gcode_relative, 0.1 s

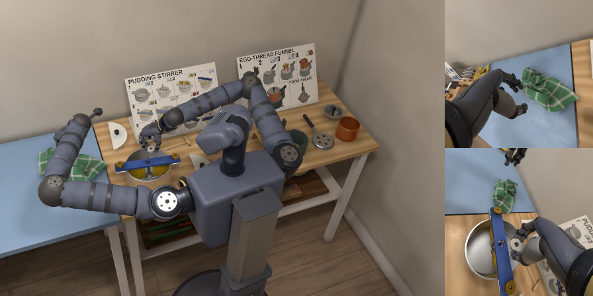R 473 127 170, -1 -1 -100, 77 64 -1, 24, tips 15 26 124, 24 65 125, 6 64 125, -11 43 56, -22 42 51. L 570 413 202, 0 0 -100, -87 -50 0, 35, tips 15 -22 124, 24 -72 125, 6 -72 125, -10 -40 66, -21 -40 59. Base. Camera -761 517 1520, 60 -35 -72, -45 -89 6

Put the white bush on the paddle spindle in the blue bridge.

T1 G91 G1 X-1.3 Y5.3 Z-4.6 A0.0 B0.0 C0.0 S8.9
T2 G91 G1 X0.0 Y0.0 Z0.0 A0.0 B0.0 C0.0 S34.9
